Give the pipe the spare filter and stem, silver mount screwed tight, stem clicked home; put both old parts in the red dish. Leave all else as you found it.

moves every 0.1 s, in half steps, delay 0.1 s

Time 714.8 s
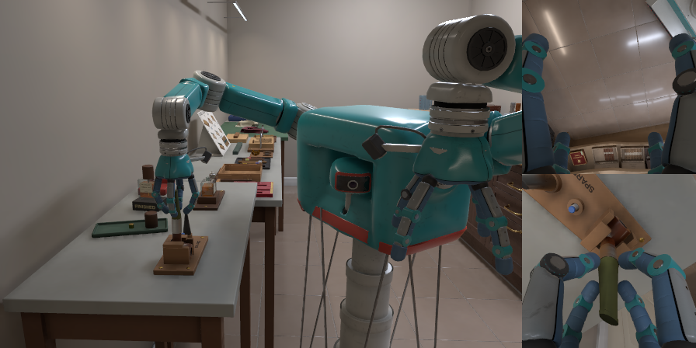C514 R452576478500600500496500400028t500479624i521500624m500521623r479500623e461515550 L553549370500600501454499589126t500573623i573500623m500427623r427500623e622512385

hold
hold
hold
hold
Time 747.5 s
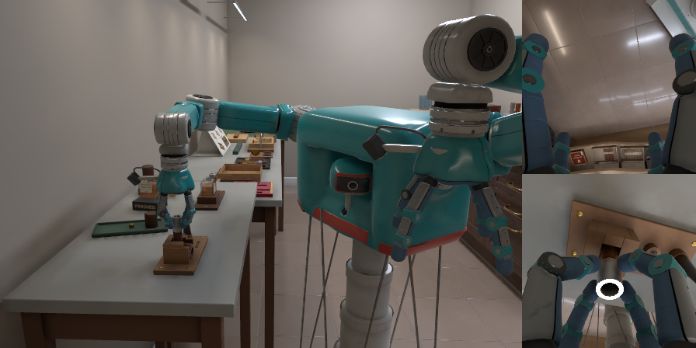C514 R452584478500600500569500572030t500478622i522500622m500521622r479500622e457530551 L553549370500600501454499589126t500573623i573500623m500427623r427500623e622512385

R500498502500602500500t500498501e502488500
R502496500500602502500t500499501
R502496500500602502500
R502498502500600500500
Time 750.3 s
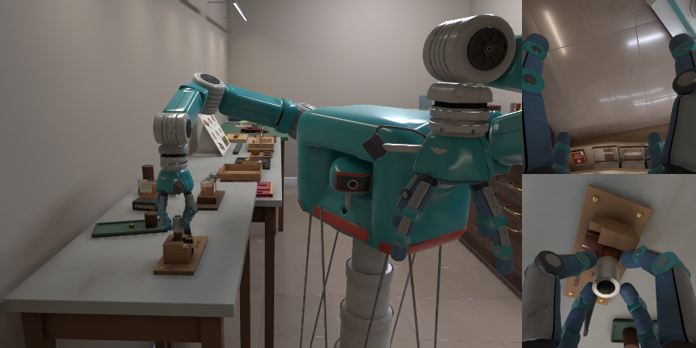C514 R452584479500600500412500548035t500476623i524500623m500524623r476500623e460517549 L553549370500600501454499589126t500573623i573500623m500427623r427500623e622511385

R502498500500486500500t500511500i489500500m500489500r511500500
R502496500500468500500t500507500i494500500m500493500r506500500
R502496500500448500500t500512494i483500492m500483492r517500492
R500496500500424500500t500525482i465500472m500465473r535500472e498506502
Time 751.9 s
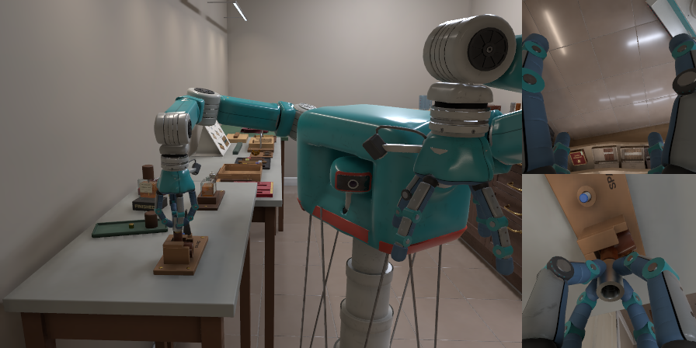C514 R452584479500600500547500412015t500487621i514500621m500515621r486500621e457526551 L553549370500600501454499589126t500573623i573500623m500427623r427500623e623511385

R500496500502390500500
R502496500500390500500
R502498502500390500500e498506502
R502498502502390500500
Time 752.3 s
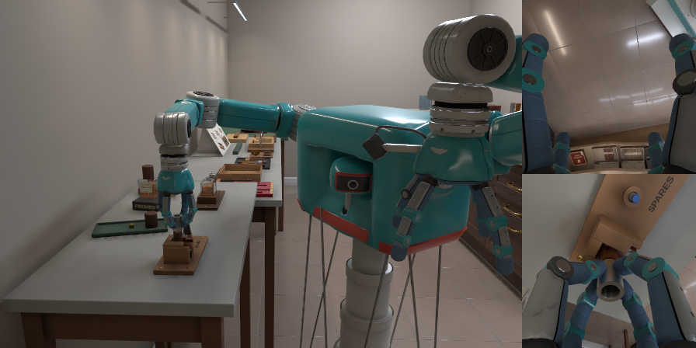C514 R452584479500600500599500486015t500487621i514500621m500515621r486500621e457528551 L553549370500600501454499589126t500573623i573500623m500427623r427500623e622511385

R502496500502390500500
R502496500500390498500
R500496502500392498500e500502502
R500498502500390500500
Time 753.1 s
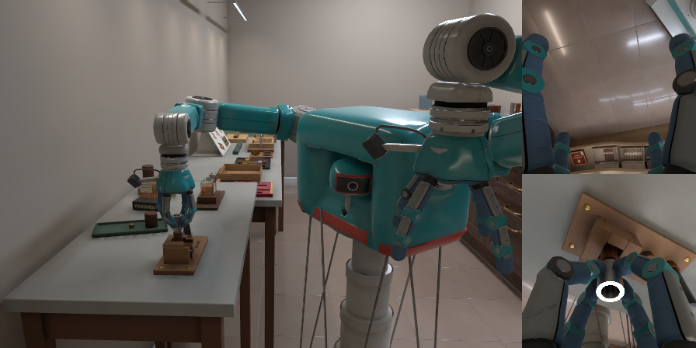C514 R452584478500600500527500596015t500487621i514500621m500515621r486500621e456531551 L553549370500600501454499589126t500573623i573500623m500427623r427500623e622512385

R502490500500492500500
R502486500
R502486500
R500490502
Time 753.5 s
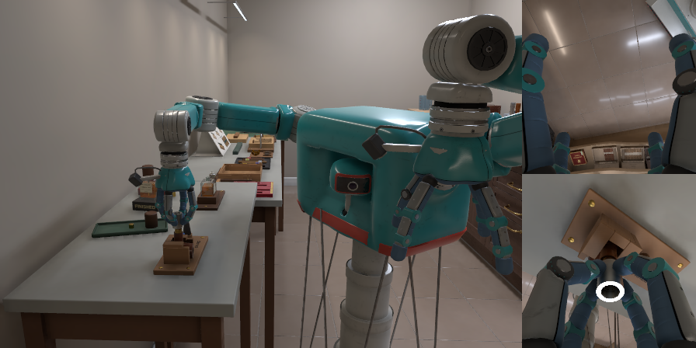C514 R452583478500600500523500597015t500487621i514500621m500515621r486500621e457531551 L553549370500600501454499589126t500573623i573500623m500427623r427500623e622512385

Rt500533469m500456448
hold
hold
R502484500
R498470502500502500500
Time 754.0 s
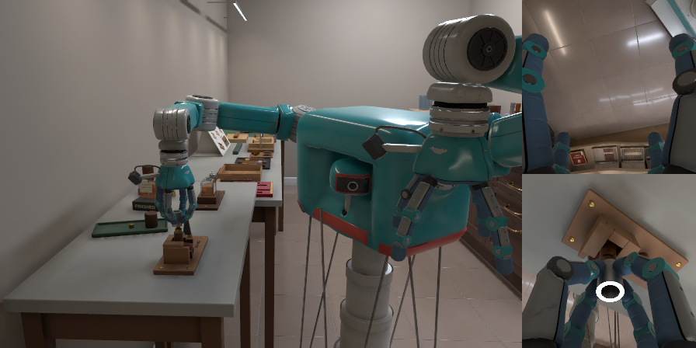C514 R452582479500600500524500597015t500487621i514500621m500515621r486500621e457530551 L553549370500600501454499589126t500573623i573500623m500427623r427500623e622512385

R481468511500508500500
R462478521500516500500e497486514
R444492532500526500500e494492522
R433508537500532500500e492506523
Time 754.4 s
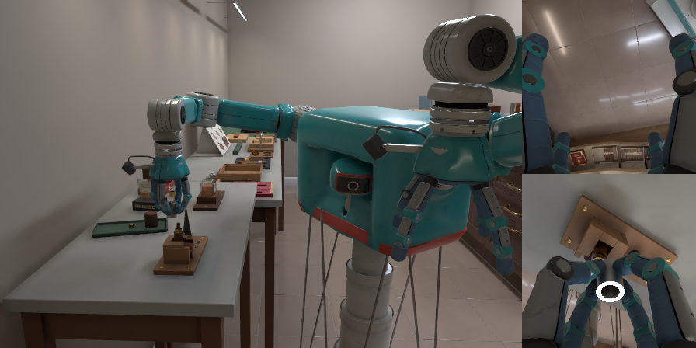C514 R446576481500600500532500595015t500487621i514500621m500515621r486500621e456527554 L553549370500600501454499589126t500573623i573500623m500427623r427500623e622511385

R429524539500536500500e492518525
R433534535500536502500e493516516
R450550528500536502500e493526512
R466566520500536502500e493538510
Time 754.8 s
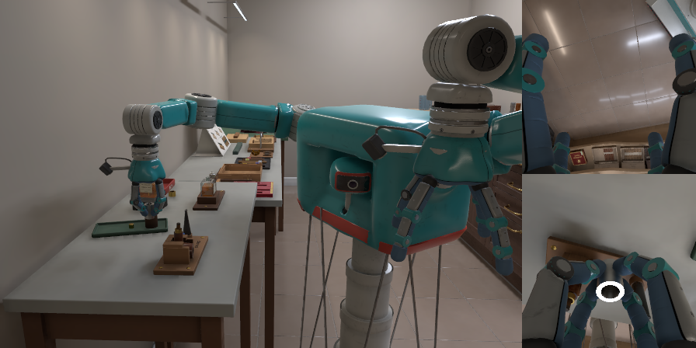C514 R430583489500600500556500583015t500487621i514500621m500515621r486500621e455531558 L553549370500600501454499589126t500573623i573500623m500427623r427500623e622511385

R483576511500536502500e496542504
R496576504500534500500e498538498
R502562500500524500500
R502542500500514502500
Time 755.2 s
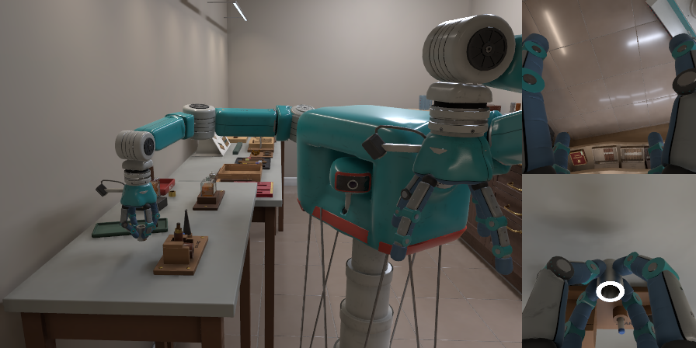C514 R427600491500600500576500565015t500487621i514500621m500515621r486500621e454540558 L553549370500600501454499589126t500573623i573500623m500427623r427500623e622512385

R502528502
R502520502500502500500
R502510500
Rt500533470m500456448r543501451
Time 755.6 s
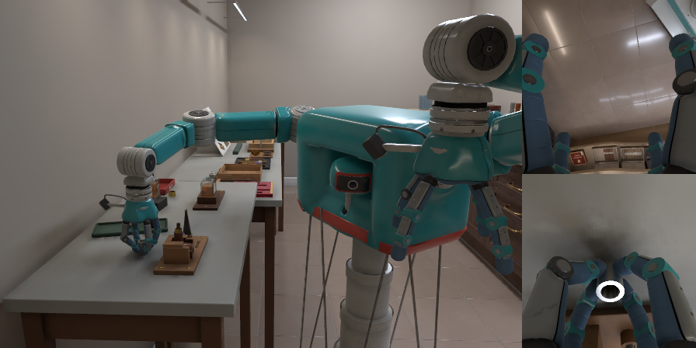C514 R427605491500600500579500562015t500487621i514500621m500515621r486500621e454542558 L553549370500600501454499589126t500573623i573500623m500427623r427500623e622512385

hold
hold
R502502500500496500500t500519487i471501479m500470478r529501479
R502498500500494500500t500500499i499500500m500499500r501500500
R502498500500498500500t500499500i501500500m500501500r499500500
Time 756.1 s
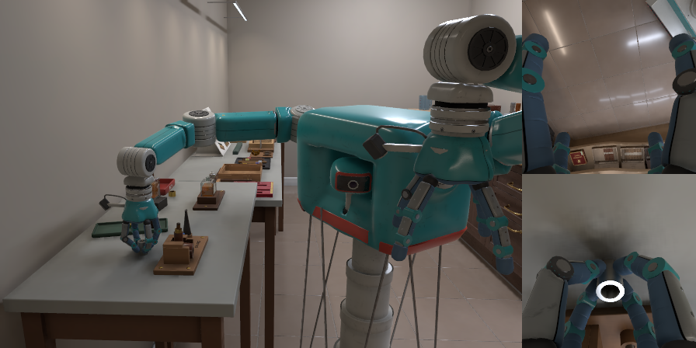C514 R427605491500600500578500563016t500486621i515500622m500516622r485500622e454542558 L553549370500600501454499589126t500573623i573500623m500427623r427500623e622512385

R502500500500502500500t500498500i502500500m500502500r498500500
R502500500500500500500t500497500i502500500m500503500r498500500
R502496500500496500500t500495500i505500500m500505500r495500500
R500482500500500500500t500493501i507500501m500506501r493500501
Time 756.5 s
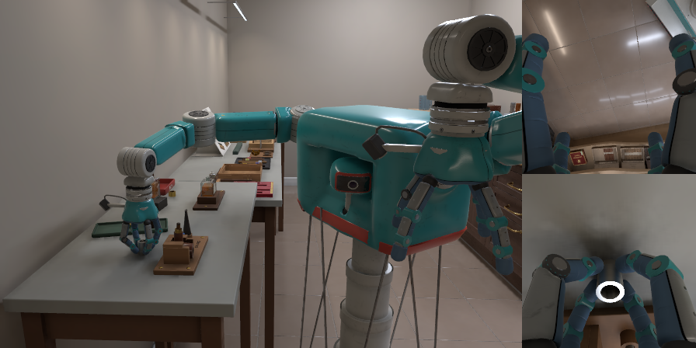C514 R427606491500600500577500563024t500482622i518500622m500519622r482500622e454542558 L553549370500600501454499589126t500573623i573500623m500427623r427500623e622512385

R500464500500504500500m500504501
R502442500
R504424500t500498501m500501501
R512412495
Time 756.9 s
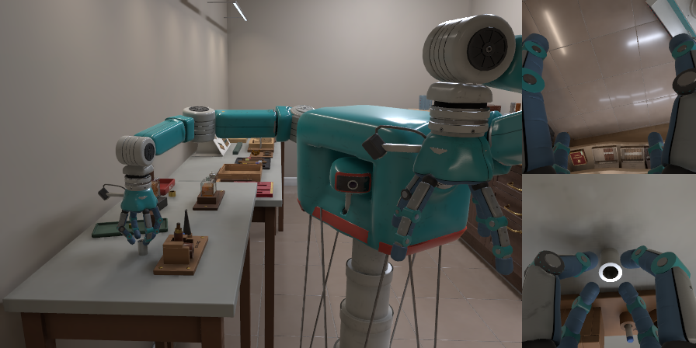C514 R427594491500600500578500562033t500477623i524500623m500523623r477500623e454537558 L553549370500600501454499589126t500573623i573500623m500427623r427500623e622512385

R527412488m500501500e506450496
R552430476
R573454465
R583476458
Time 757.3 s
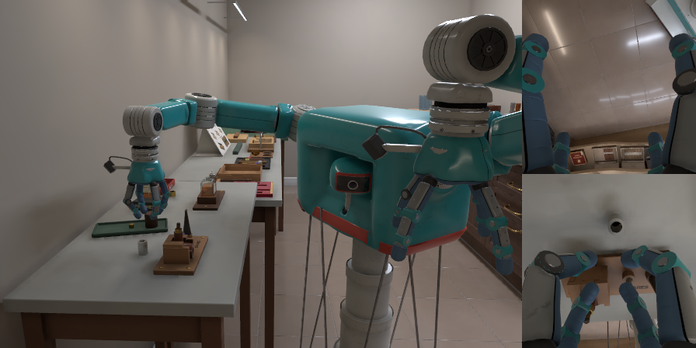C514 R435581487500600500578500562035t500476623i524500623m500524623r476500623e455529557 L553549370500600501454499589126t500573623i573500623m500427623r427500623e622512385

R583492460
R564510471
R541524481
R521528491
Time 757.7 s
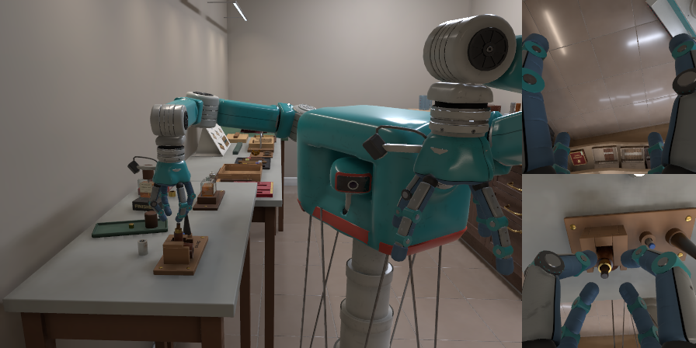C514 R451581480499600501578500562035t500476623i524500623m500524623r476500623e457528552 L553549370500600501454499589126t500573623i573500623m500427623r427500623e622512385

R506524498498500500500e498510500
R500514502e498504500
hold
hold
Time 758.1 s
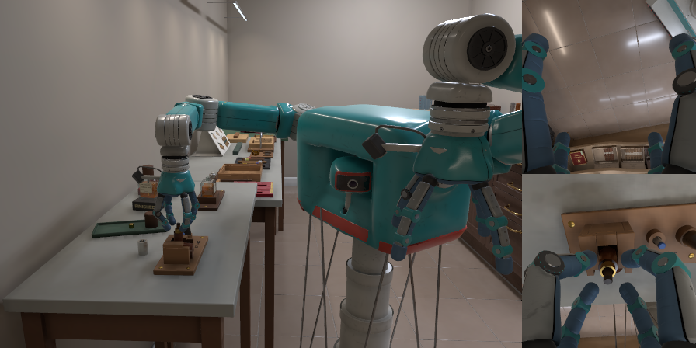C514 R452585479500600500579500562035t500476623i524500623m500524623r476500623e456530551 L553549370500600501454499589126t500573623i573500623m500427623r427500623e622511385

hold
R504498500500498500500t500505500i495500500m500495500r504500500
R506498498500496500500
R504498498500500500500t500505500r504500500
R502496500500504500500t500505500i495500500m500495500r504500500
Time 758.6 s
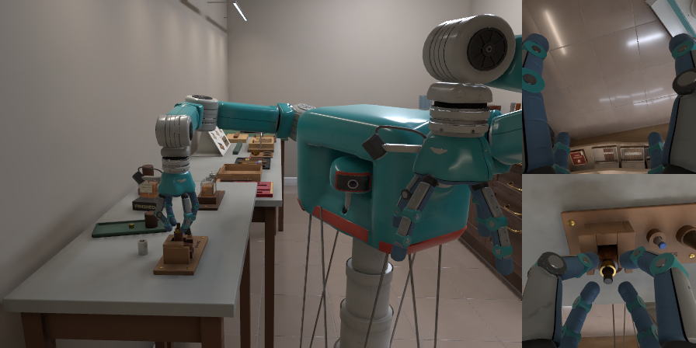C514 R453586479500600500578500563029t500479623i521500623m500521623r478500623e456530551 L553549370500600501454499589126t500573623i573500623m500427623r427500623e623511385

R502496500500500500500t500505500i495500500m500495500r504500500
R502496500500496500500t500505500i495500500m500495500r504500500
R500498500500500500500t500505500i495500500m500495500r504500500
R500498502500504500500t500505500i495500500m500495500r504500500
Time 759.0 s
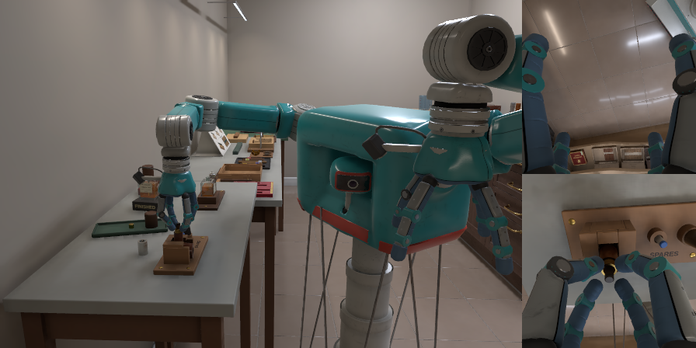C514 R453585478500600500578500563018t500485623i516500623m500516623r483500623e457530551 L553549370500600501454499589126t500573623i573500623m500427623r427500623e623511385

R502498502500500500500t500505500i495500500m500495500r505500500
R502498502500496500500i495500500m500495500r505500500
R502498500500500500500r505500500
R502496500500504500500t500505498i493500497m500493497r506500497
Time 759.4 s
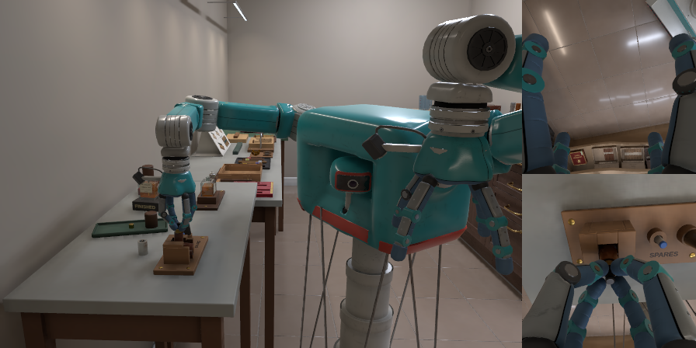C514 R453586479500600500578500563007t500490623i511500623m500511623r487500623e457531551 L553549370500600501454499589126t500573623i573500623m500427623r427500623e623511385

R502486500t500511494i485500491m500485491r513500492
R500476500t500514491i481500487m500481487r517500488
R500464500t500507496i491500495m500490494r507500496
R502458502t500505497i493500496m500492496r505500498
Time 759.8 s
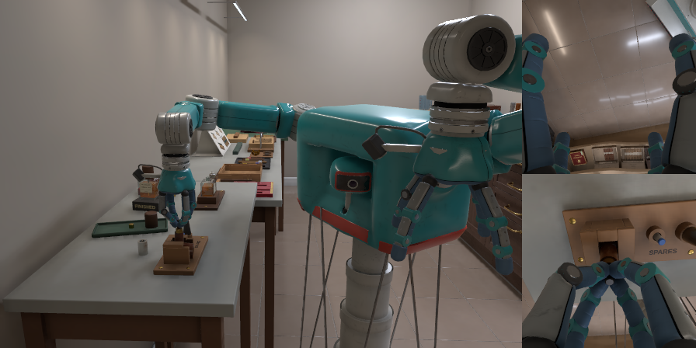C514 R453583478500600500579500562003t500492623i508500622m500509623r491500621e457530551 L553549370500600501454499589126t500573623i573500623m500427623r427500623e623511385

R502458502t500508495i490500494m500488493r508500495
R500464500t500509495i488500493m500486492r511500494
R500478500t500510494i487500492
R502490500i486500492m500485491r511500494
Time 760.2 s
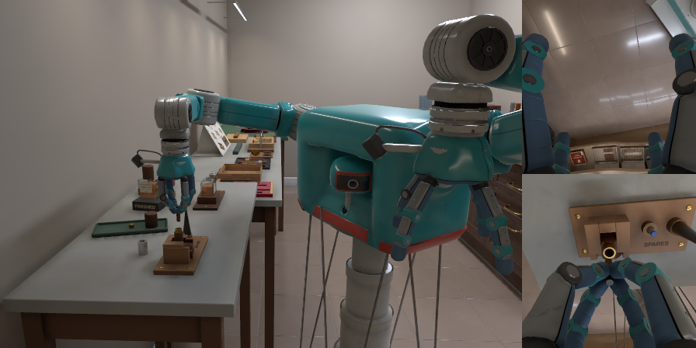C514 R452575478500600500579500562004t500492622i508500622m500509623r491500621e457525551 L553549370500600501454499589126t500573623i573500623m500427623r427500623e622511385

Rt500510494
Ri486500491r512500493
Rm500484490
R500498504500502500500
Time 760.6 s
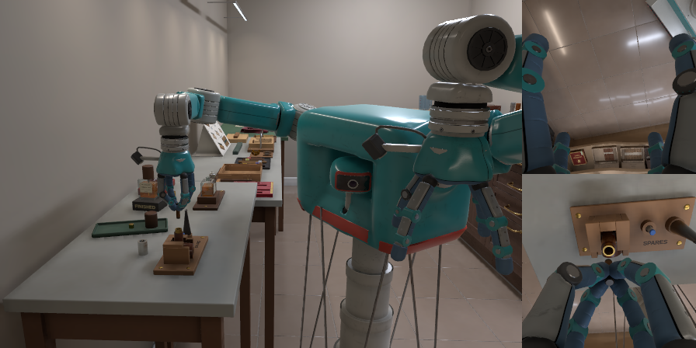C514 R453574478500600500579500562003t500492622i508500622m500509622r491500621e457525551 L553549370500600501454499589126t500573623i573500623m500427623r427500623e622511385

R494496524500506502500t500511493e494494522
R489492547502510502500i486500491e491488543
R481488573502514502500e487488563
R475488590502516504500i485500490m500483489r513500492e488488583
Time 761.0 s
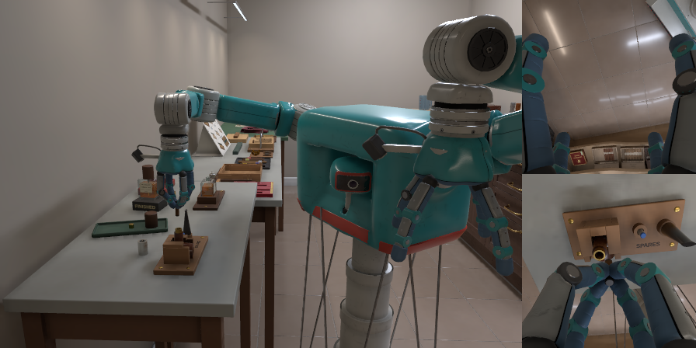C514 R451574483499600501581500559003t500492622i508500622m500509622r491500621e456524555 L553549370500600501454499589126t500573623i573500623m500427623r427500623e622511385

R473486600504518506500e493486592
R472486602504520504500t500512493i484500490m500482489r514500492
R471486600504520504500
R471486600504520506500t500513492m500482488
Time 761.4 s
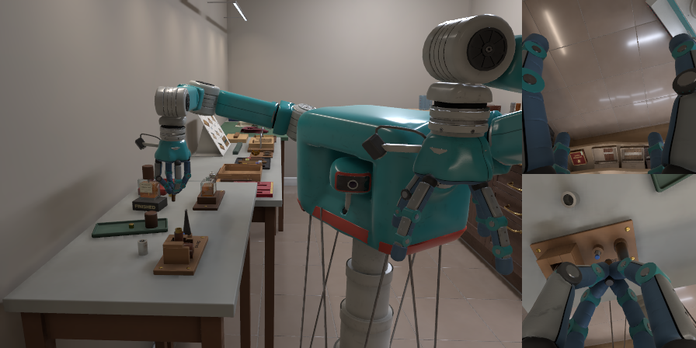C514 R444571507495600503589503545003t500492622i508500622m500509622r491500621e455521580 L553549370500600501454499589126t500573623i573500623m500427623r427500623e622511385

R473486600504518506500
R473486600504518506500e522488586
R471486600504520506500e526488580
R471486600502520506500e530492578
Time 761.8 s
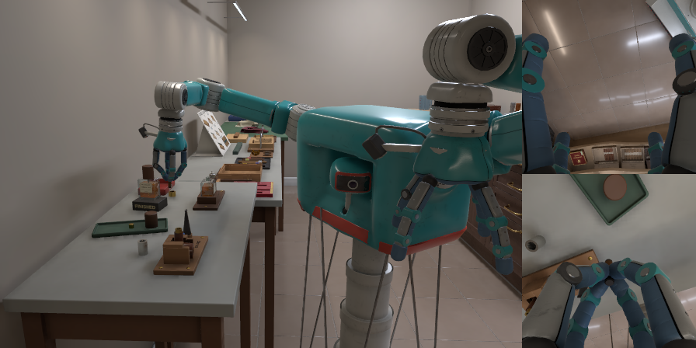C514 R437569529491599506595507532003t500492622i508500622m500509622r491500621e459519598 L553549370500600501454499589126t500573623i573500623m500427623r427500623e622511385

R473486600502518506500
R473484600502518506500
R471486600502518506500
R471486600504518506500
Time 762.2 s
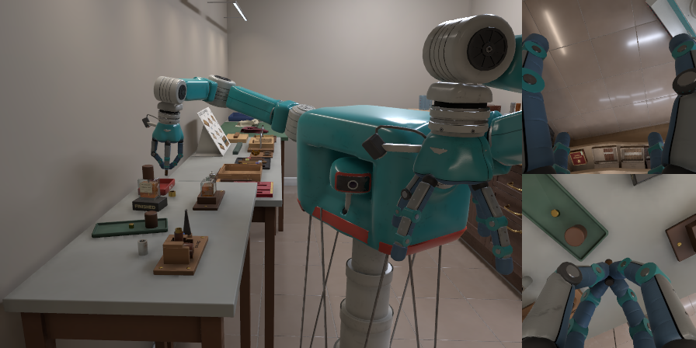C514 R431566549488599508598510519003t500492622i508500622m500509622r491500621e465518611 L553549370500600501454499589126t500573623i573500623m500427623r427500623e622512385

R473486600504520506500
R473486600502520506500m499483489r513500492
R471486600499518508500
R471488600501518508500
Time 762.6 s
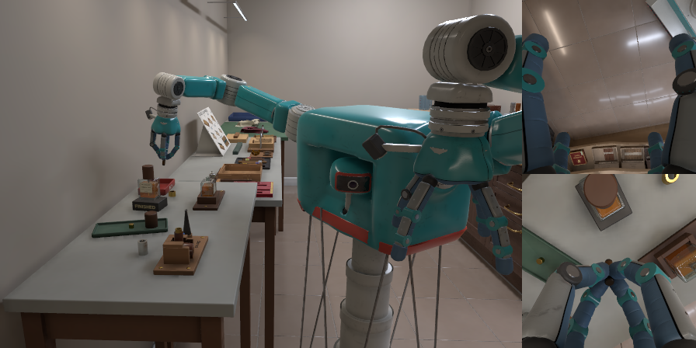C514 R423563573484598512599515503003t500493622i508500622m500509622r491500621e476518626 L553549370500600501454499589126t500573623i573500623m500427623r427500623e622512385

R473492600501520508500
R473498600501520508500
R471510600501518508500
R473522596499518508500
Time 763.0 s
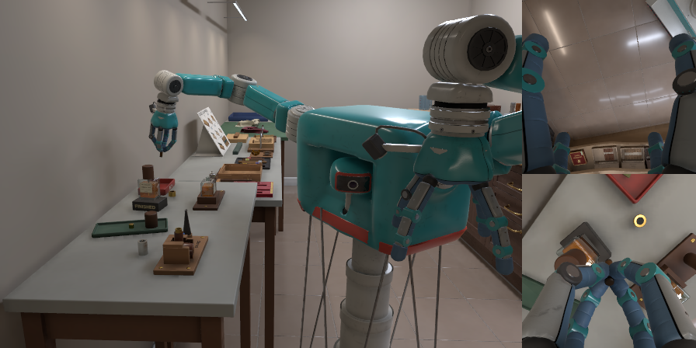C514 R417563593481597514597521491003t500493622i508500622m500509622r491500621e482518632 L553549370500600501454499589126t500573623i573500623m500427623r427500623e622512385

R475534592499518508500
R475544590499518508500
R476548586499518508500
R476550586499518510500i484499490m499482489r513499493
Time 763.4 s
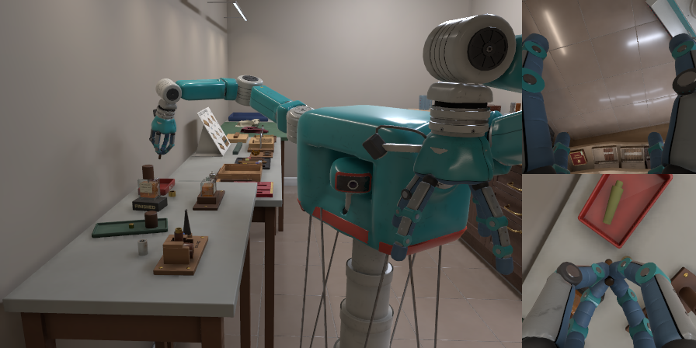C514 R410572616477596517593527475003t500493622i508500622m500509622r491500621e489520637 L553549370500600501454499589126t500573623i573500623m500427623r427500623e622512385

R476548584499518510500
R478544581499516508500
R484536561500512506500
R489524543500510504500i485499491m499482489r513499493
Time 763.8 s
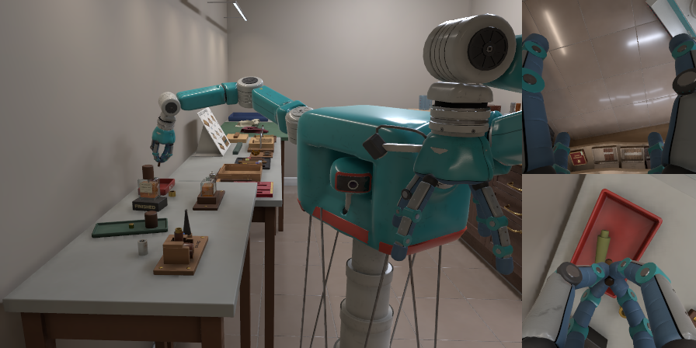C514 R405581632474595519588531465003t500493622i508500622m500509622r491500622e489521638 L553549370500600501454499589126t500573623i573500623m500427623r427500623e622512385

R494510522i485499491m499483489r512499493
R500502506502500502500i485499491m499483489r512499493
R502498500t500512492i485499491m499483489r512499493
Ri485499491m499483489r512499493
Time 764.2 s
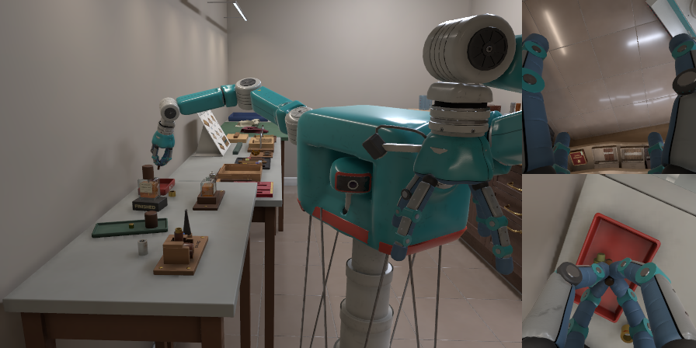C514 R403585638473594521586534461003t500493622i508500622m500509622r491500622e489522638 L553549370500600501454499589126t500573623i573500623m500427623r427500623e622512385

R500500502i486499491m499483489r511499493
R500520506i485499491m499483489r512499493
R499540512t500513492i484499490m499482488r513499492
R499552514i483499489m499481487r514499492
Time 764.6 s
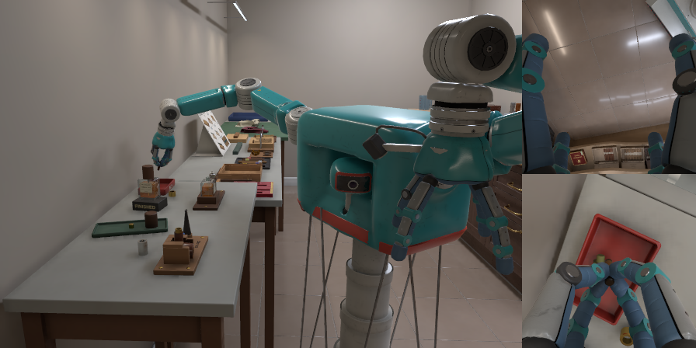C514 R403587638473594521586534461003t500493622i508500622m500509622r491500621e488522638 L553549370500600501454499589126t500573623i573500623m500427623r427500623e622512385

R499554514t500514491i483499489m499481487r514499492e484508493
R499542512i483499489m499481487r514499492
R497526508i483499489m499481487r514499492
R502516506i483499489m498481487r514499492
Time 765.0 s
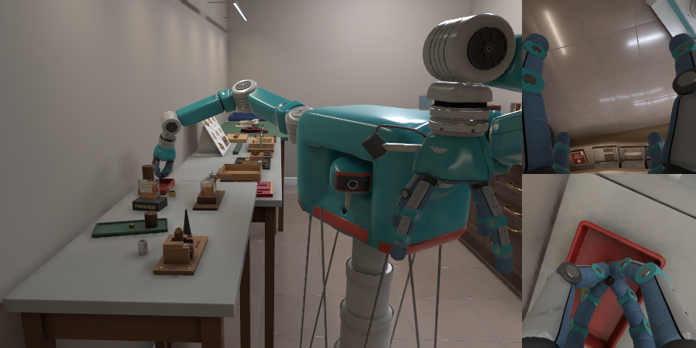C514 R403599641473594521586534461003t500493622i508500622m500509622r491500621e485525636 L553549370500600501454499589126t500573623i573500623m500427623r427500623e622511385

Ri483499489m498481487r514499492
Ri483499489m498481487r514499492
Ri483499489m498481487r514499492
Rt500511494i487499492m499485491r510499494
R500498500500498500500t500504498i495500498m500495497r504500498
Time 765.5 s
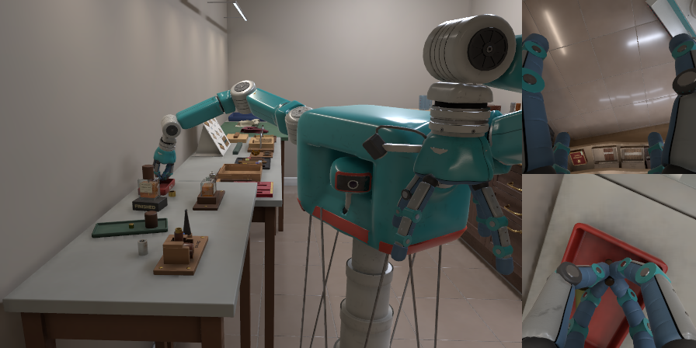C514 R403600642473594521586534461003t500493622i508500622m500509622r491500621e485525636 L553549370500600501454499589126t500573623i573500623m500427623r427500623e622511385

R500498500500496498500t500499500i501500500m500501500r499500500
R502496500500500500500t500498500i502500500m500502500r498500500
Rt500497500i503500500m500503500r497500500
Rt500496500i504500500m500504500r496500500
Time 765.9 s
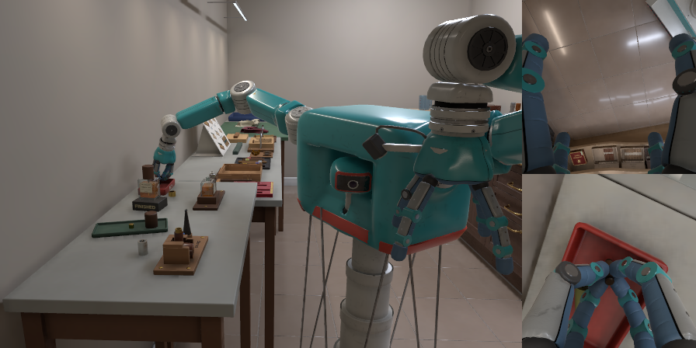C514 R403600642473594521586534462007t500490623i510500622m500511623r489500622e485525636 L553549370500600501454499589126t500573623i573500623m500427623r427500623e622511385

R500496500500498500500t500494500i506500500m500505500r494500501
R500484498r496500501
R502464496498502500500t500496500r497500501
R505438492498498498500i502500501m500502501
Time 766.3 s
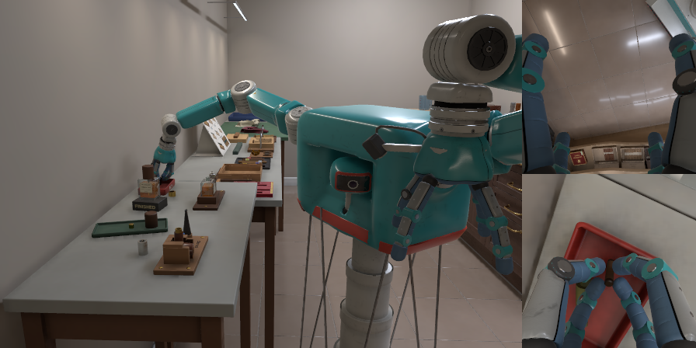C514 R403598642473594520586533462017t500485623i515500622m500515622r485500622e486524637 L553549370500600501454499589126t500573623i573500623m500427623r427500623e622511385

R505416486500490494500
R505402484503486492500
R505396484503484492500
R505390484501484492500
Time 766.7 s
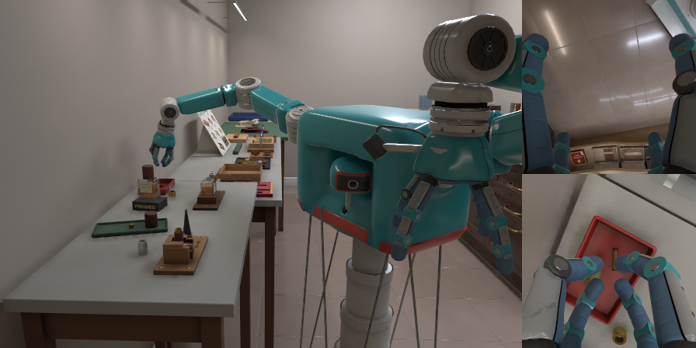C514 R404579638475595519590530469020t500483623i517500623m500517623r484500623e489520637 L553549370500600501454499589126t500573623i573500623m500427623r427500623e622511385

R507392480501484492500
R511402465501484492500
R516414447501482492500
R524442424501482492500
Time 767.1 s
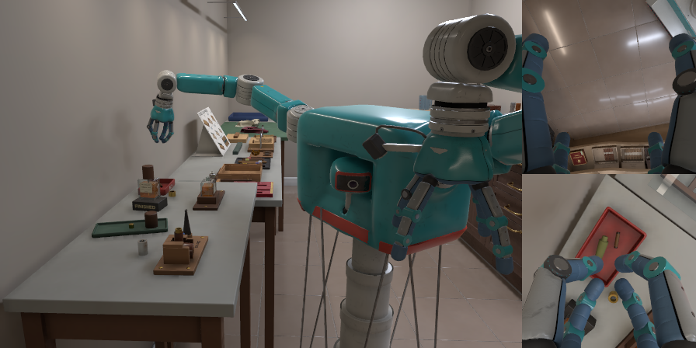C514 R406557632478596516595525481020t500483623i517500623m500517623r484500623e488518636 L553549370500600501454499589126t500573623i573500623m500427623r427500623e622511385

R529472408500484494500
R534490398500484494500
R534496398501482492500
R534498398499482492500
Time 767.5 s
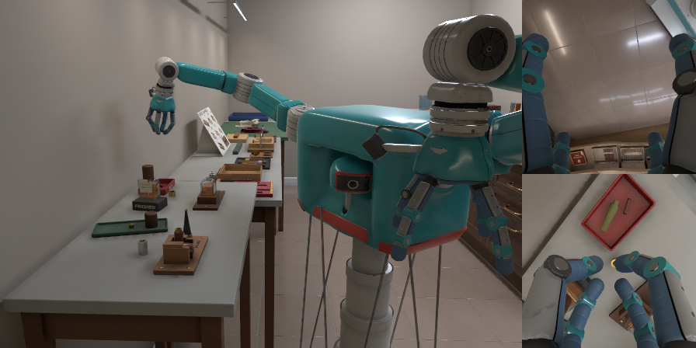C514 R413552612481597514598520495020t500483623i517500623m500517623r484500623e486517634 L553549370500600501454499589126t500573623i573500623m500427623r427500623e622511385

R534498396498484494500e479492480
R534498396498484494500
R534496396498482494500
R534498398499482492500
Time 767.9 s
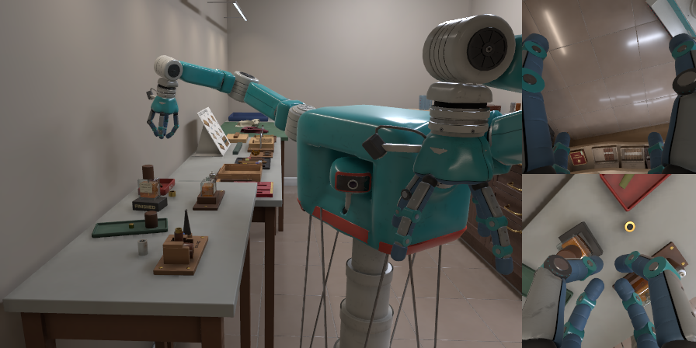C514 R420552589484598512599515508021t500483623i517500623m500517623r484500623e480516629 L553549370500600501454499589126t500573623i573500623m500427623r427500623e622511385

R532498398498482494500
R534498396498482494500
R534498398498482494500e462492449
R534498398498484494500e462492445
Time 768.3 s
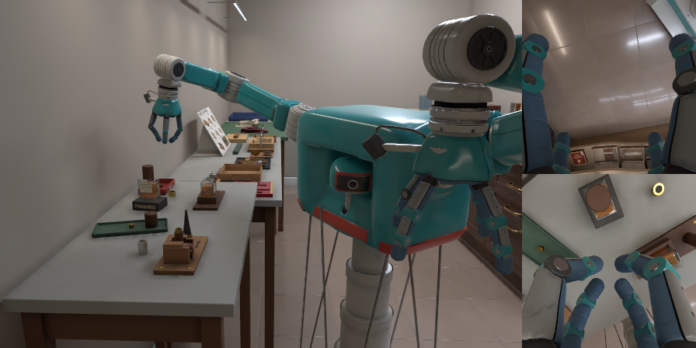C514 R428552566487599510597510521021t500483623i517500623m500517623r484500623e472515619 L553549370500600501454499589126t500573623i573500623m500427623r427500623e622511385

R534498396498484494500e462492439
R534504398496482494500
R534512398496482494500
R533524402498482494500
